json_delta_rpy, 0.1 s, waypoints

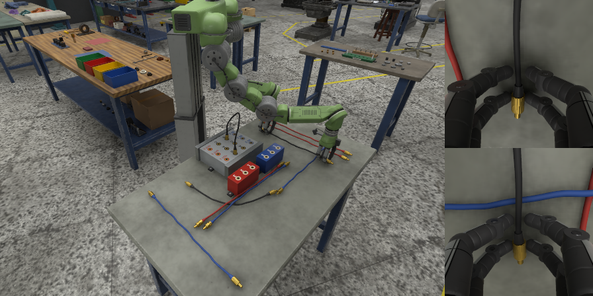R 624 -211 16, 2 -1 -100, 62 79 1, 11, tips 19 -13 147, 18 14 147, -18 15 148, -18 -15 148. L 329 3 15, -1 1 -100, -59 -81 0, 13, tips 18 15 147, 18 -14 147, -18 -16 147, -18 15 147. Base. Camera 284 -1291 852, -13 79 -60, 99 16 -1

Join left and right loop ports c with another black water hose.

{"right": {"position": {"x": -0.8, "y": 0.5, "z": -3.2}, "rotation": {"roll": 0.0, "pitch": 0.0, "yaw": -0.1}, "grip": 0.00, "thumb": {"thumb_x": 0.0, "thumb_y": 7.5, "thumb_z": -0.1}, "index": {"index_x": 0.0, "index_y": -6.0, "index_z": 0.0}, "middle": {"middle_x": 0.0, "middle_y": 0.4, "middle_z": -1.4}, "ring": {"ring_x": 0.0, "ring_y": -0.1, "ring_z": -1.2}}, "left": {"position": {"x": -1.2, "y": 1.1, "z": -5.3}, "rotation": {"roll": 0.2, "pitch": 0.4, "yaw": 0.1}, "grip": 0.00, "thumb": {"thumb_x": 0.0, "thumb_y": -6.4, "thumb_z": -0.1}, "index": {"index_x": 0.0, "index_y": 6.3, "index_z": 0.0}, "middle": {"middle_x": 0.0, "middle_y": 1.0, "middle_z": -1.0}, "ring": {"ring_x": 0.0, "ring_y": -1.0, "ring_z": -1.0}}, "base": {"forward": -0.2, "left": 0.1, "turn_left": 0.0}}
